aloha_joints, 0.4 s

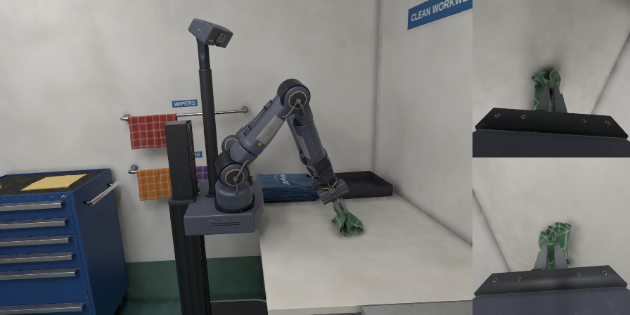R joints -11 42 -3 118 -107 16 19, 493 -123 906, 45 8 -89, -90 3 -44, 11. L joints -9 53 19 110 -99 37 17, 493 15 905, 45 -8 -89, 89 5 45, 7. Torso joints 578. Base. Camera 120 -1312 1420, -3 97 -22, 100 2 -7
[-0.158, 0.920, 0.336, 1.926, -1.720, 0.639, 0.305, 0.06, -0.187, 0.738, -0.048, 2.054, -1.870, 0.284, 0.338, 0.10, 0.578, 0.000, 0.000, 0.000]

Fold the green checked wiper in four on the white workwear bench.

[-0.171, 0.981, 0.327, 2.043, -1.967, 0.697, 0.595, 0.04, -0.023, 0.803, 0.127, 2.188, -2.283, 0.488, 0.701, 0.06, 0.578, 0.000, 0.000, 0.000]
